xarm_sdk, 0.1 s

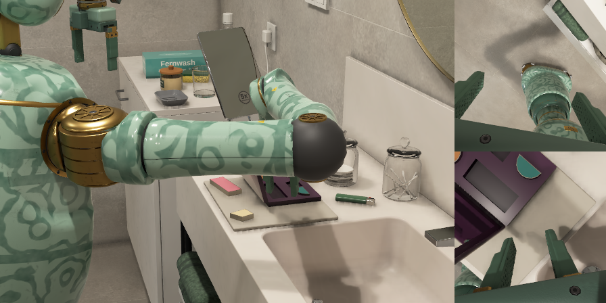R 501 -256 65, 28 12 -95, 38 -92 0, 38. L 452 247 243, 0 0 -100, 0 -100 0, 110. Base. Camera -527 -1088 603, 68 65 -33, 69 -73 0
right.set_servo_cartesian([500.9, -255.9, 65.4, -179.8, -17.5, 22.5])
right.set_gripper_position(294)
left.set_servo_cartesian([452.3, 247.3, 243.1, 180.0, 0.1, 0.0])
left.set_gripper_position(850)
base.move(0.0, 0.0, 0.0)

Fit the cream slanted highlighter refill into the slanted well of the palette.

right.set_servo_cartesian([462.5, -244.9, 61.1, -180.1, -13.0, 5.0])
left.set_servo_cartesian([452.6, 247.3, 243.1, 180.0, 0.0, 0.0])
